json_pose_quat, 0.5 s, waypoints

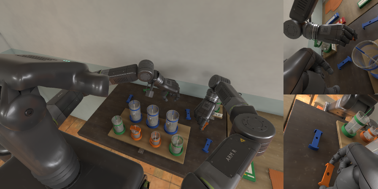R 503 -294 27, -3 -8 -100, -91 41 0, 31, tips 15 14 124, 15 77 125, 7 44 70, -9 40 62, -21 39 56. L 512 -107 140, 21 -1 -98, -28 96 -7, 15, tips 14 -26 124, 15 -68 125, 7 -44 74, -10 -40 66, -22 -39 60. Base. Camera -5 -198 652, 66 32 -68, 39 -92 -6
{"right": {"position": [0.503, -0.294, 0.027], "rotation": [0.036, 0.544, -0.838, 0.025], "gripper": 0.031, "thumb": [0.015, 0.014, 0.124], "index": [0.015, 0.077, 0.125], "middle": [0.007, 0.044, 0.070], "ring": [-0.009, 0.040, 0.062], "little": [-0.021, 0.039, 0.056]}, "left": {"position": [0.512, -0.107, 0.140], "rotation": [0.103, -0.145, 0.984, -0.021], "gripper": 0.015, "thumb": [0.014, -0.026, 0.124], "index": [0.015, -0.068, 0.125], "middle": [0.007, -0.044, 0.074], "ring": [-0.010, -0.040, 0.066], "little": [-0.022, -0.039, 0.060]}, "base": [0.000, 0.000, 0.000]}

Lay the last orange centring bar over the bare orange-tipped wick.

{"right": {"position": [0.477, -0.265, 0.119], "rotation": [0.040, 0.402, -0.915, 0.019], "gripper": 0.017, "thumb": [0.015, 0.022, 0.124], "index": [0.015, 0.069, 0.124], "middle": [0.007, 0.044, 0.065], "ring": [-0.010, 0.040, 0.058], "little": [-0.021, 0.041, 0.052]}, "left": {"position": [0.613, -0.068, 0.092], "rotation": [0.221, -0.006, 0.975, -0.016], "thumb": [0.014, -0.025, 0.124], "ring": [-0.010, -0.040, 0.065], "little": [-0.021, -0.039, 0.060]}, "base": [-0.001, 0.000, 0.000]}
